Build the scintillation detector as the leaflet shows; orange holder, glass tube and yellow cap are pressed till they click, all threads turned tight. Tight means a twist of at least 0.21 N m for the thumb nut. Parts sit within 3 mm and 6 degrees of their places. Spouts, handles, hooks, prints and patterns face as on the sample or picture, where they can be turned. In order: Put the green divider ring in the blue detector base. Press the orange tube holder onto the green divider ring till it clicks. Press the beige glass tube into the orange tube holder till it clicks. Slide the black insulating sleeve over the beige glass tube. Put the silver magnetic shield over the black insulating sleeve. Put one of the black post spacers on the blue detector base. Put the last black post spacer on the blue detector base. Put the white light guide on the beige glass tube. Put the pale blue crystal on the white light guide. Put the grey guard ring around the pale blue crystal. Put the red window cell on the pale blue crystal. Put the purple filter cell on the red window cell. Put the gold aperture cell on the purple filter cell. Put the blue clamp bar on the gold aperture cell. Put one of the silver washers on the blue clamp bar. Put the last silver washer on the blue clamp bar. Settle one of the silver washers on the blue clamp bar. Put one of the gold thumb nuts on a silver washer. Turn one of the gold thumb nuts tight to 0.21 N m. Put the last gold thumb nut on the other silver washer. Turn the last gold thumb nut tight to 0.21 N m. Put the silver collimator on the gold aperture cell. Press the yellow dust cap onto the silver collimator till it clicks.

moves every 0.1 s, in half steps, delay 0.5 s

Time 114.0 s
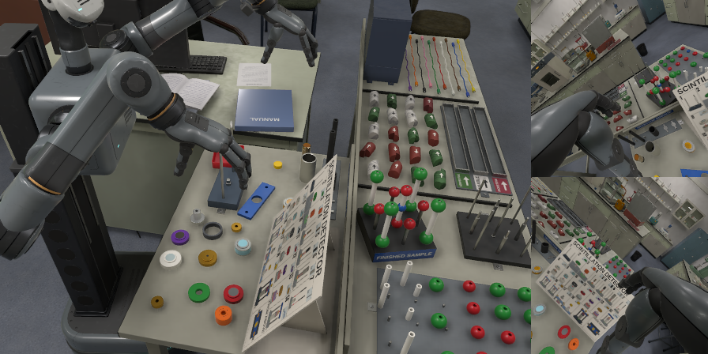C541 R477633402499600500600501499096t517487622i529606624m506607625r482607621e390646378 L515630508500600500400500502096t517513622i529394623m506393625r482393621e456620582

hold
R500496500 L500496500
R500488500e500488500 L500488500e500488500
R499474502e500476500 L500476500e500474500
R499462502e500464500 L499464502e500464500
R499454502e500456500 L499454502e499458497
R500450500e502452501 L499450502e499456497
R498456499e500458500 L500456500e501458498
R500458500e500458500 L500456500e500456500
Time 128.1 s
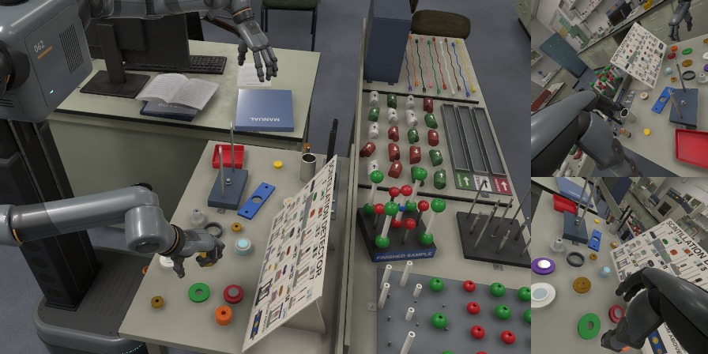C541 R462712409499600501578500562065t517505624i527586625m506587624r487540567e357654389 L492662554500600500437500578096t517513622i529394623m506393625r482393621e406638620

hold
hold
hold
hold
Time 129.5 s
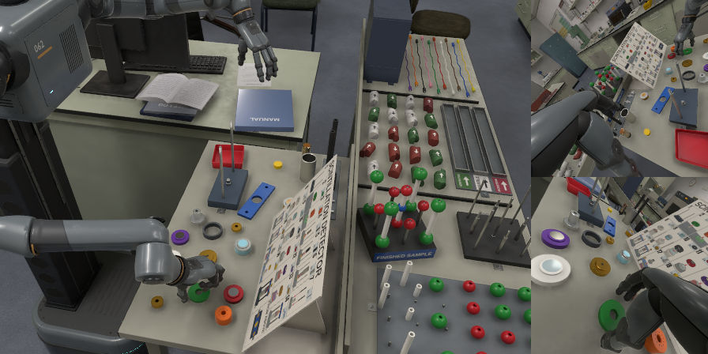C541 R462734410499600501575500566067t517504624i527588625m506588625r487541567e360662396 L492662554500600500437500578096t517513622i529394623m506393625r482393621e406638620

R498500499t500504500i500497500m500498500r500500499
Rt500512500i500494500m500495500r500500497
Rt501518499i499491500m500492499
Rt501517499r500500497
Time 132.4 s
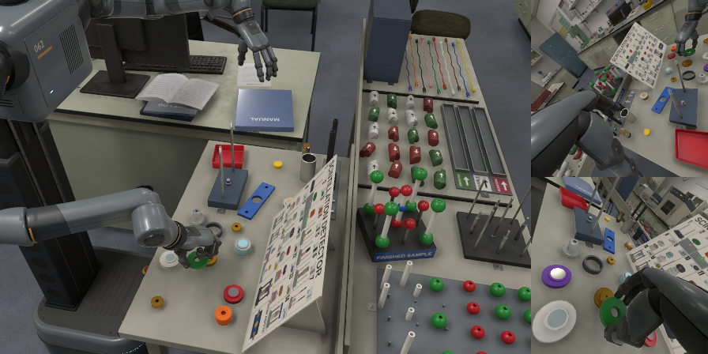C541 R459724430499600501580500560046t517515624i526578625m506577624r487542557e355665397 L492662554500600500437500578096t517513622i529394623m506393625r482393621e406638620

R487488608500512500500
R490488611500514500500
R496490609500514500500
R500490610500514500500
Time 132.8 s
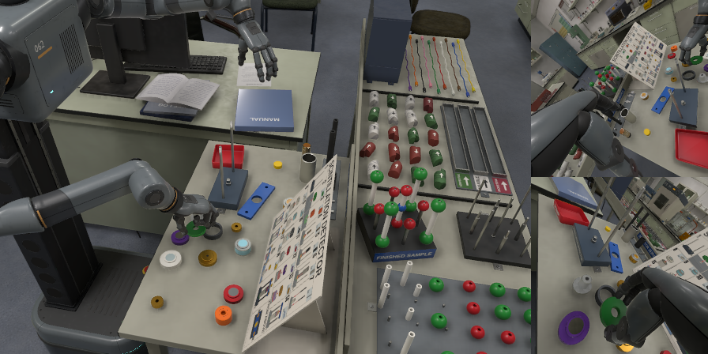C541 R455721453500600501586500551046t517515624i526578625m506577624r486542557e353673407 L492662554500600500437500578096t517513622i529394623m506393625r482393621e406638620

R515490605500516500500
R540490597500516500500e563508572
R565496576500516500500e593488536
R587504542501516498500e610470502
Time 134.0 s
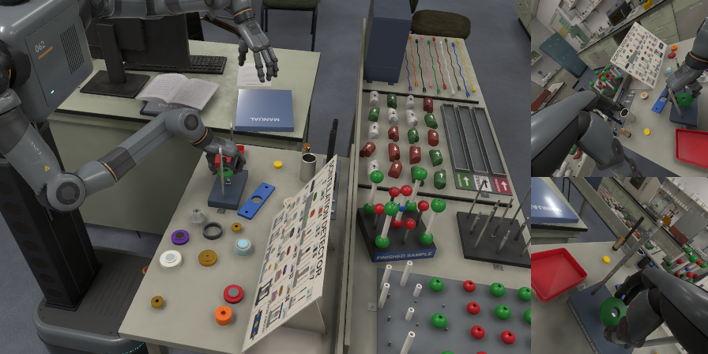C541 R473719505499600501597501522046t517515624i526578625m506577624r486542557e384679438 L492662554500600500437500578096t517513622i529394623m506393625r482393621e406639620

R499506494503500502500
R499506494502500504500
R499506494502500504500
R498508496
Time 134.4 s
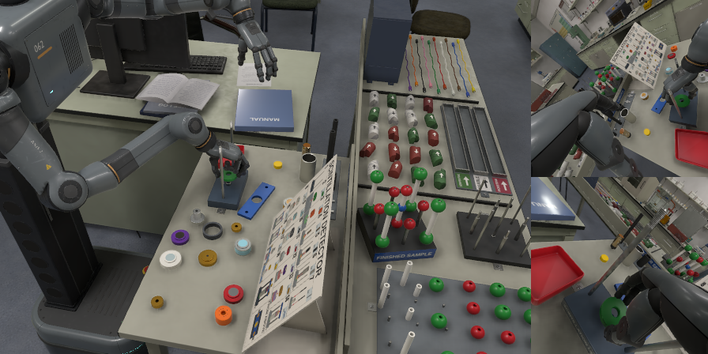C541 R474721504500600501598500521046t517515624i526578625m506576624r486542557e385679437 L492662554500600500437500578096t517513622i529394623m506393625r482393621e406639620

R499510497
R500512500
R500512500
R500514500
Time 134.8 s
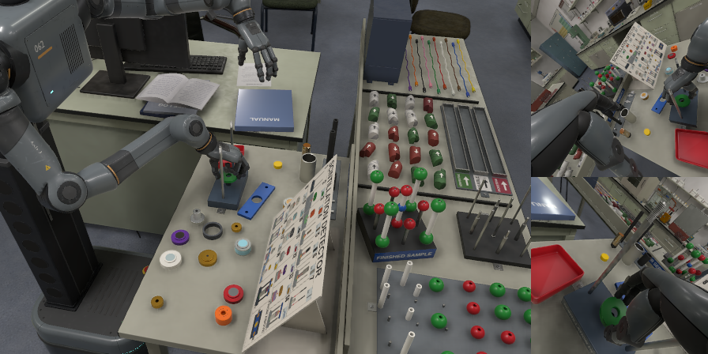C541 R474722504498600502598501521046t517515624i526578625m506576624r486542557e384679436 L492662554500600500437500578096t517513622i529394623m506393625r482393621e406639620

R500518500
R497518501
R497514501
R500510500
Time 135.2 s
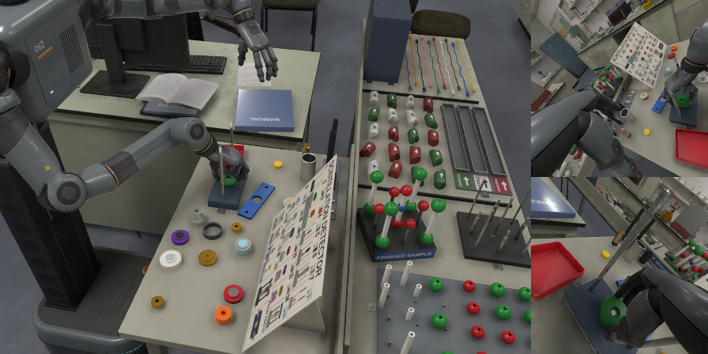C541 R474724503497600503598502521046t517515624i526578625m506577624r486542557e384679436 L492662554500600500437500578096t517513622i529394623m506393625r482393621e406639620

hold
hold
hold
Rt501509499i500495499m500496499
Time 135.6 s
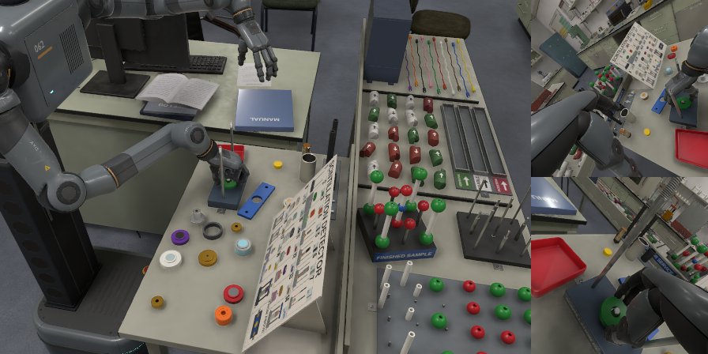C541 R474727503497600503598502521046t517515624i526578625m506576624r486542557e384679437 L492662554500600500437500578096t517513622i529394623m506393625r482393621e406639620

Rt500503500i500498500m500499500
Rt500499500i500501500m500501500
Rt500499500i500502500m500502500
Rt500499500i500502500m500502500
Rt500498500i500503500m500503500
Rt500495500i501506500m500507500r500499502
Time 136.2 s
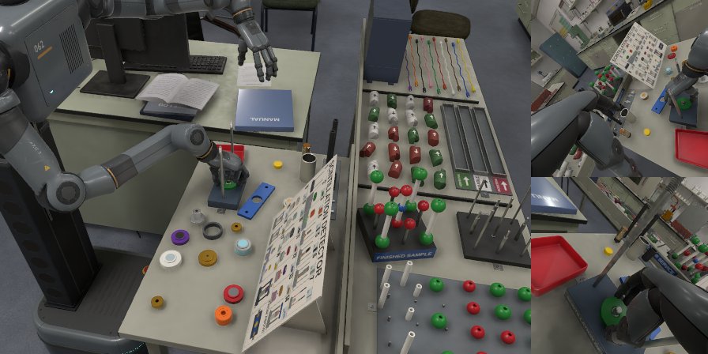C541 R474728503497600503598502521048t517514624i526579625m506577624r486542557e383679437 L492662554500600500437500578096t517513622i529394623m506393625r482393621e406639620

Rt500494500i501508500m500510501r500499505
Rt500496500i501508500m500510501r500498506
Ri500504500m500508501r500499506
R500498500i500499500r500499505
R498480499
R490458501r500500502
R460450507500502500500m500497500
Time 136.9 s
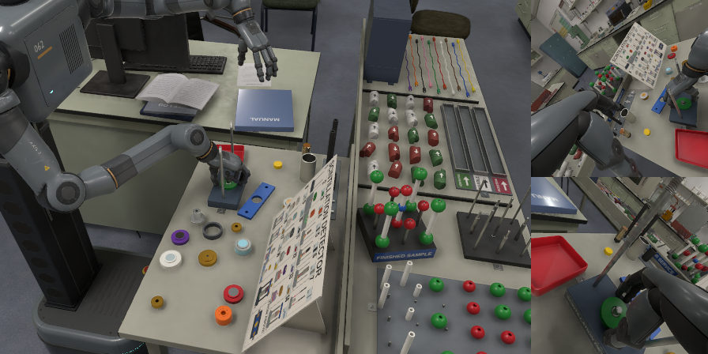C541 R474728503497600503598502521060t517508624i527586625m506584624r487541560e383679437 L492662554500600500437500578096t517513622i529394623m506393625r482393621e406639620

R426458504498504499500t500502500i500498500m500498500r500500501
R413472480498508499500t500504500i500496500m500495500e438514467
R419486448500512500500m500495500e429508452
R442498417499512502500t500503500i500497500m500495500
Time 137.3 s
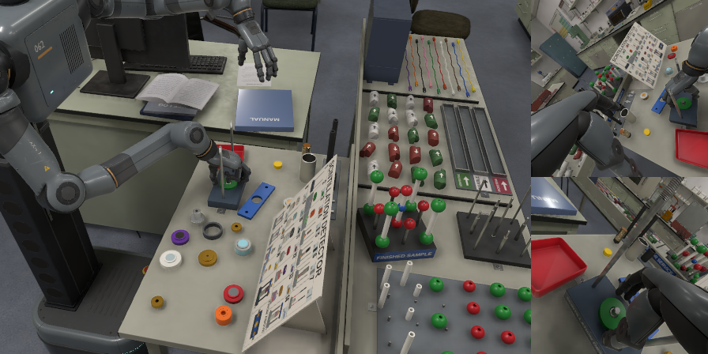C541 R474725503497600503598502521065t517507624i527587625m506590625r487540566e383679437 L492662554500600500437500578096t517513622i529394623m506393625r482393621e406639620

R467504400499512502500t500501500i500499500m500499500
R493504393497510501500t500505499i500497499m500498499r500500499
R507504393498510499500t500500499i500499500r500501500
R517504392500510500500t500504500i500497500m500496500r500500499
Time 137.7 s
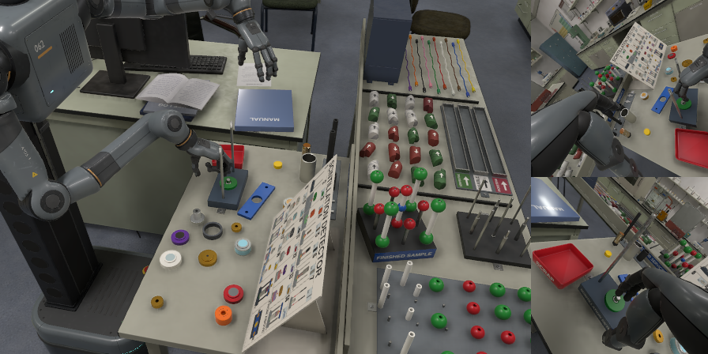C541 R459717501498600503599501517059t517509624i527584625m506587625r487540567e375682433 L492662555500600500437500578096t517513622i529394623m506393625r482393621e406638620

R522506393499510502500t500498500i500501500m500499500r500500501e484476451
R526504393497510501500e492474454
R528504394498510499500t500498500m500501500e493474460
R530506395500508500500
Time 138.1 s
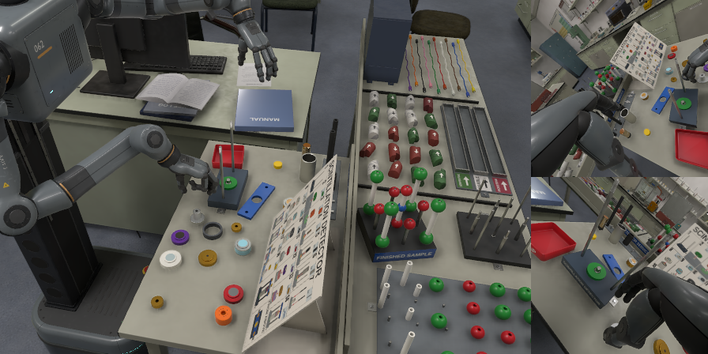C541 R453718480499600502600501509052t517513623i527581624m506583624r487540566e361681421 L492662554500600500437500578096t517513622i529394623m506393625r482393621e406638620

R531506396500508500500
R533504397498510499500
R531506396498510499500
R533508397498510499500
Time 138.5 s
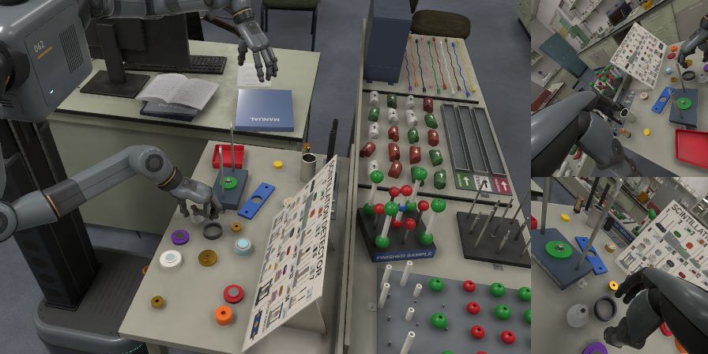C541 R458719457498600502600501501052t517512623i527581625m506581624r487540567e357676411 L492662554500600500437500578096t517513622i529394623m506393625r482393621e406639620

R534508396498510499500
R534508396498508499500
R533510397498508499500
R532516402498508499500
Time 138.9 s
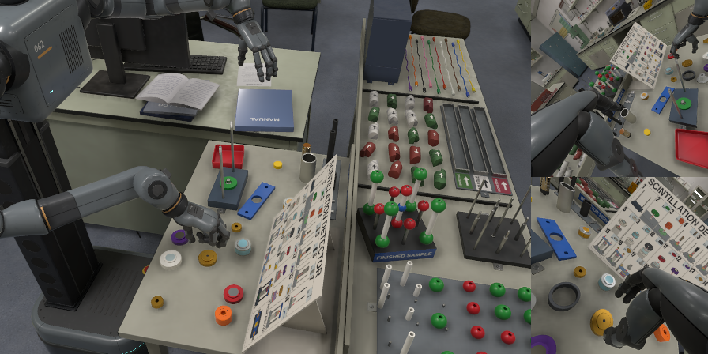C541 R465720435499600502600502495053t517512623i527582624m506582624r487540567e356671404 L492662554500600500437500578096t517513622i529394623m506393625r482393621e406638620

R530522410500508500500
R522524429500508500500
R515524450
R508516477498502499500
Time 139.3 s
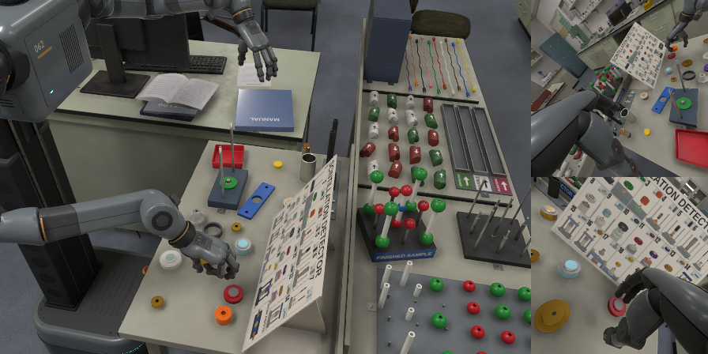C541 R472722412499600501599501488053t517512623i527582624m506582624r487540567e359666399 L492662554500600500437500578096t517513622i529394623m506393625r482393621e406638620

hold
hold
hold
R497506501
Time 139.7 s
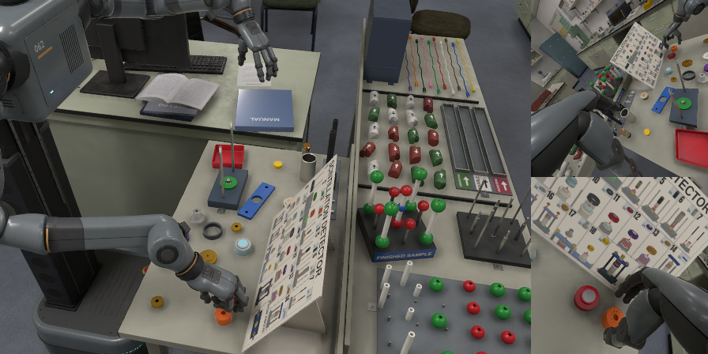C541 R478727395499600502598501482053t517512623i527582624m506582624r487540567e365664398 L492662554500600500437500578096t517513622i529394623m506393625r482393621e406638620

R497514501
R497520501
R500522500
R500522500
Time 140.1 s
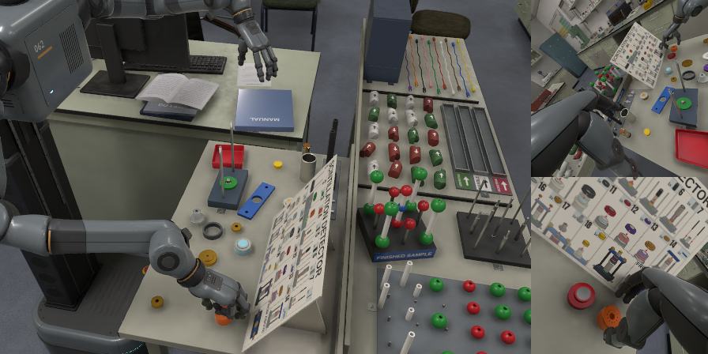C541 R478728393499600501598501482053t517512623i527582624m506582624r487540567e366664398 L492662554500600500437500578096t517513622i529394623m506393625r482393621e406638620

R500516500
R500508500
hold
hold
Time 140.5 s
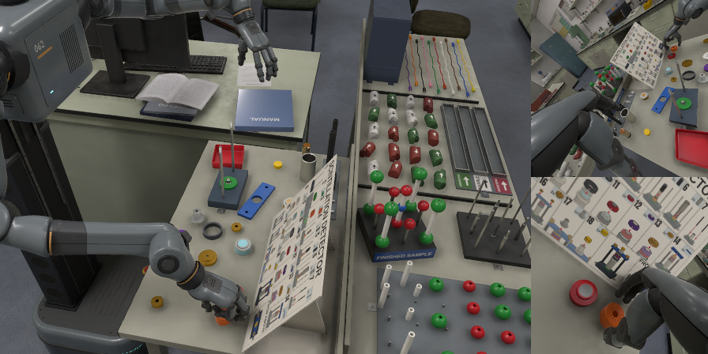C541 R478731393499600501598501482053t517512623i527582624m506582624r487540567e366665399 L492662554500600500437500578096t517513622i529394623m506393625r482393621e406638620

hold
Rt500505500i500495500m500495500
hold
Rt500505500i500495500m500495500
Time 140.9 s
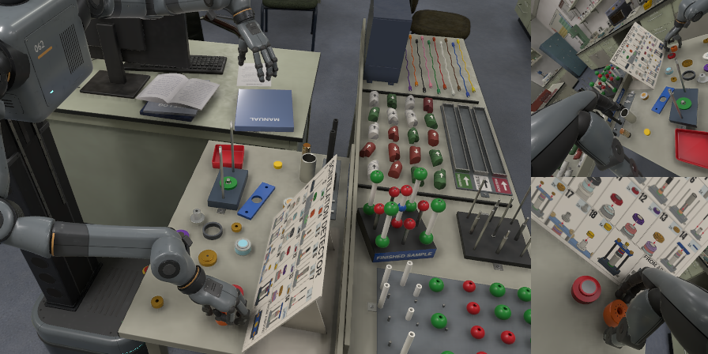C541 R478734393499600501598501482053t517512623i527582624m506582624r487540567e367666400 L492662554500600500437500578096t517513622i529394623m506393625r482393621e406638620

Rt500504500i500495500m500495500
Rt500504500i500495500m500495500
Ri500496500m500495500
Rt500504500i500496500m500495500
Rt500504500i500496500m500495500
Rt500499500i500498500m500501500
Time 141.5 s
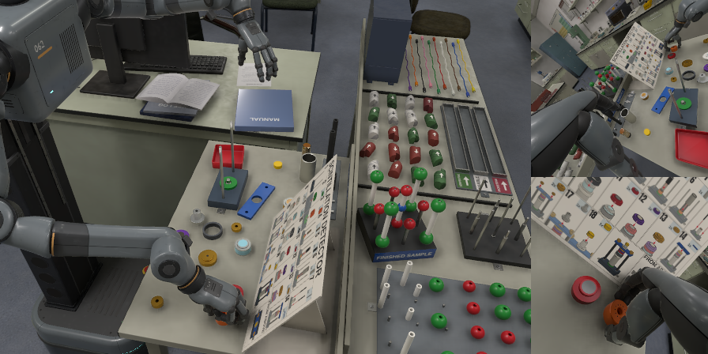C541 R478734393499600501598501482043t517517623i526576624m506576624r487540567e367666400 L492662554500600500437500578096t517513622i529394623m506393625r482393621e406638620

Rt500504499m500499499r500500499
Rt501509498i500498499m500497498r500500497
Rt501513498i500496499m500494498
R500488504t501509499m500495499r500500497
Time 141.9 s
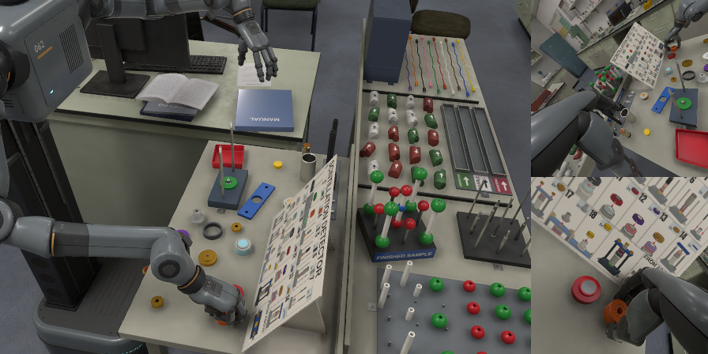C541 R478734393500600501598501482035t517520624i526572625m506571625r487540567e367666400 L492662554500600500437500578096t517513622i529394623m506393625r482393621e406638620

R501468510t501509499i500495499r500500497
R507454530m500495499r500500497e497492491
R512452563t501510498r500500497e504498500
R517456587500498500500
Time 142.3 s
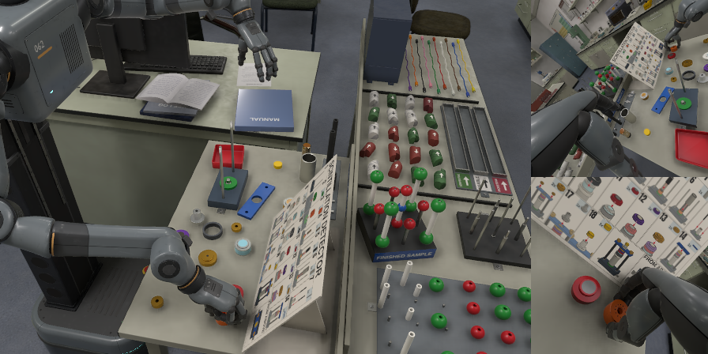C541 R478734393499600501598501482034t517521623i526571624m506571624r487540565e367666400 L492662554500600500437500578096t517513622i529394623m506393625r482393621e406638620

R520462598t501511498i500495499m500494498r500500497
R520466601500498500500
R521470604500498500500r500501498
R519472603500498500500r500501498
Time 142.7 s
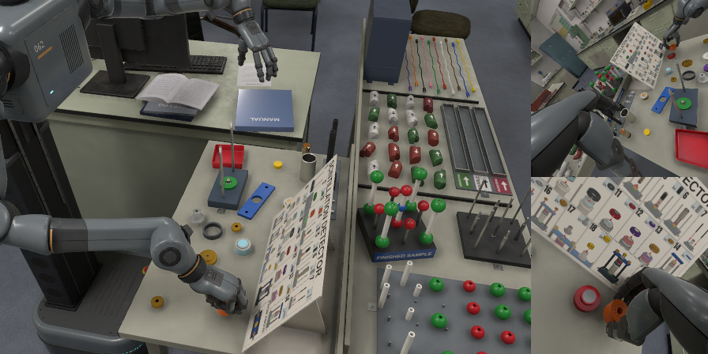C541 R479728398500600501598501482033t517521623i526571624m506570624r487540562e366665399 L492662554500600500437500578096t517513622i529394623m506393625r482393621e406639620

R519474603500498500500
R519474603500496500500
R519476603m500495499r500502499e543506537
R518476605e544504538
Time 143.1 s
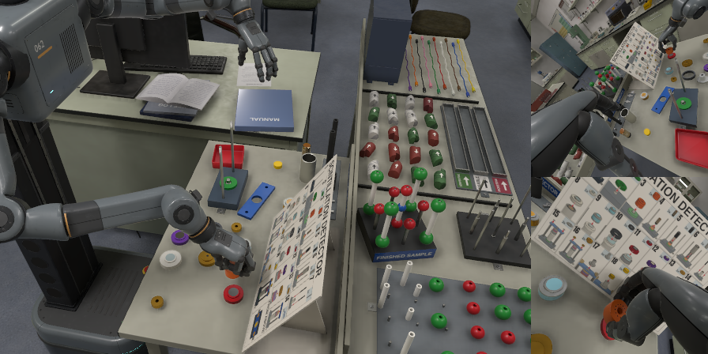C541 R483719419500600501599500483033t517521623i526571624m506570624r487540559e370667403 L492662554500600500437500578096t517513622i529394623m506393625r482393621e406638620

R516478604500498500500
R514478604502496501500
R513478606502496501500
R511478605500496500500
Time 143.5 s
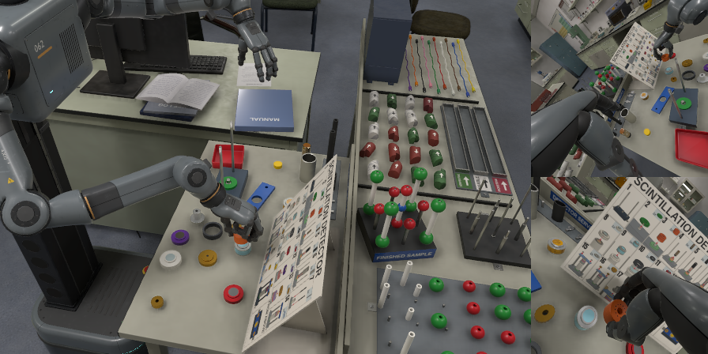C541 R487714441500600500599500485033t517521623i526571624m506570624r487541557e378671411 L492662554500600500437500578096t517513622i529394623m506393625r482393621e406638620

R505480606
R498484606500496500500
R489488605501494498500e527494546
R472498599501494498500e524488525
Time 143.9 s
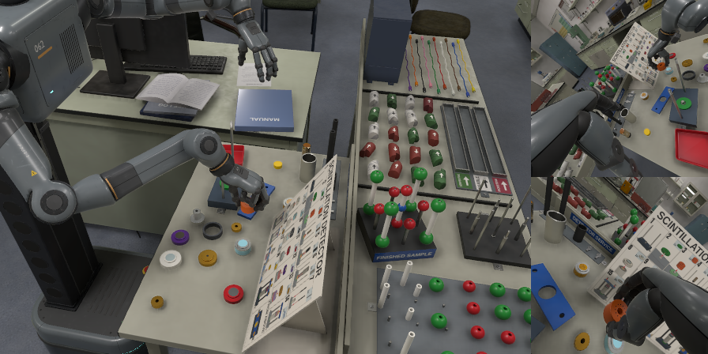C541 R491709463499600501599501487033t517521623i526571624m506570625r486543556e387672421 L492662554500600500437500578096t517513622i529394623m506393625r482393621e406638620

R454512589500492500500e510494514
R439532568500490500500e493506503
R432552542502488501500e472520489
R443560515502488501500e464522482
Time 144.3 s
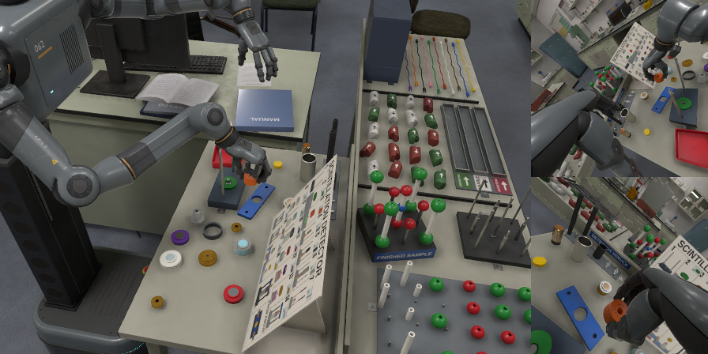C541 R492705486499600500599501490033t517521623i526571624m506570625r486543556e395672433 L492662554500600500437500578096t517513622i529394623m506393625r482393621e406638620

R461554501502492501500
R482538495500496500500
hold
R498504499
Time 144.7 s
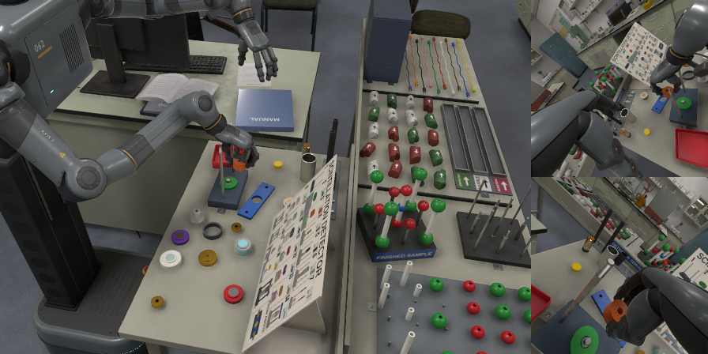C541 R481710503500600500600500496033t517521623i526571624m506570625r486543556e397671437 L492662554500600500437500578096t517513622i529394623m506393625r482393621e406638620

hold
hold
R499504497499500502500t501519496i499490498m500490497r500499501
R499508497496500502500t502530490i499485496m500485494
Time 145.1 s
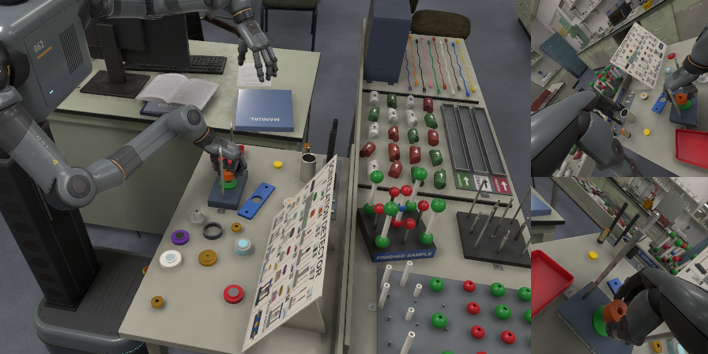C541 R474720504499600500600501501033t517521623i526571624m506570625r486543556e391674434 L492662554500600500437500578096t517513622i529394623m506393625r482393621e406638620

R500510500t503532490i499484496m500484494
R499510502t504533489i499483496m500483494
R499508502
R498508499r500501499
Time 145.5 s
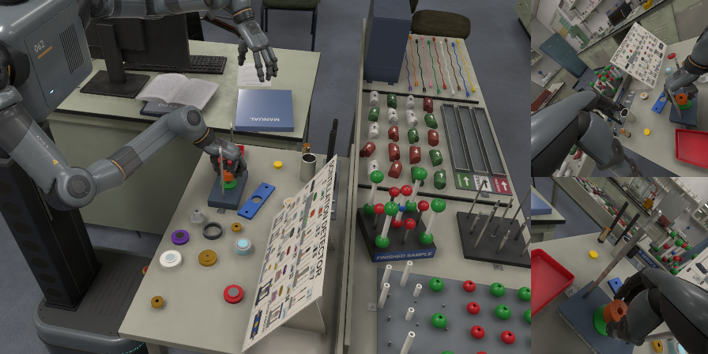C541 R474720504499600500600501501033t517521623i526571624m506570625r486543556e391675434 L492662554500600500437500578096t517513622i529394623m506393625r482393621e406638620

R498508499
hold
hold
R499510497
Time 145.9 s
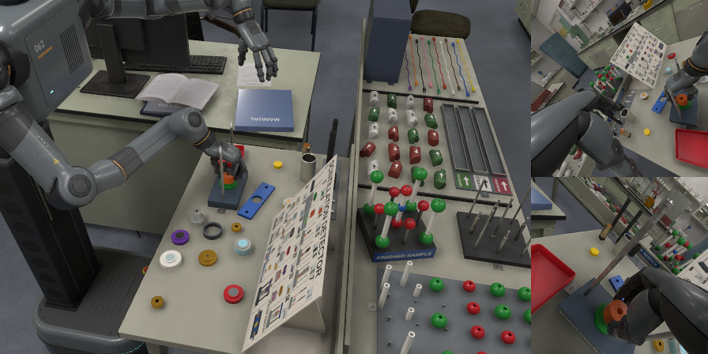C541 R474722504498600499600502501030t516523623i526569624m506570624r487542557e391675435 L492662554500600500437500578096t517513622i529394623m506393625r482393621e406638620

R499512497
R498516496
R498516496
R498518496
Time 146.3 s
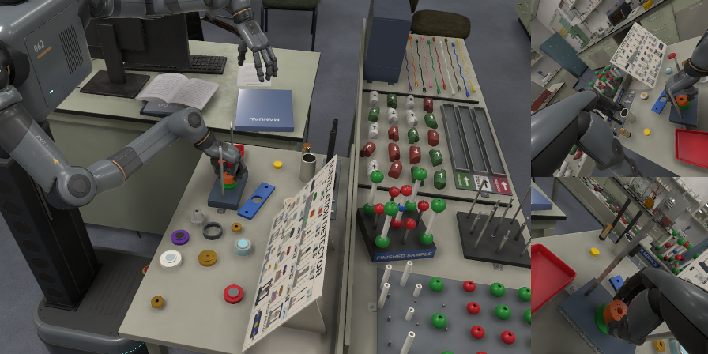C541 R474722504499600499600501502030t516523623i526569625m506570625r486543556e391675435 L492662554500600500437500578096t517513622i529394623m506393625r482393621e406638620

R498520496499500502500
R498522496
R496524495
hold
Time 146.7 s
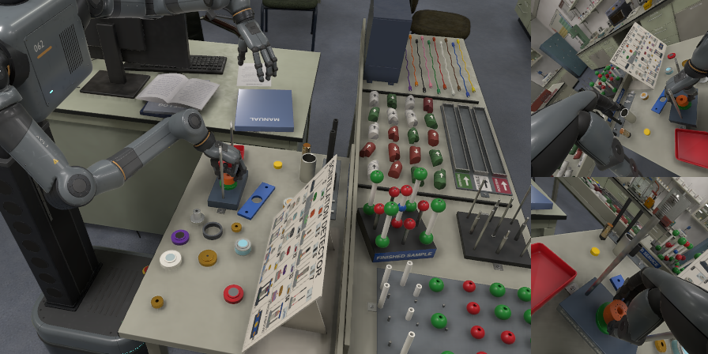C541 R474723504499600499600501502030t516523623i526569625m506570625r486543556e391675435 L492662554500600500437500578096t517513622i529394623m506393625r482393621e406638620

hold
hold
R496526495t507539484i498479493m500479491
R496530495t507541482i498478492m500478490
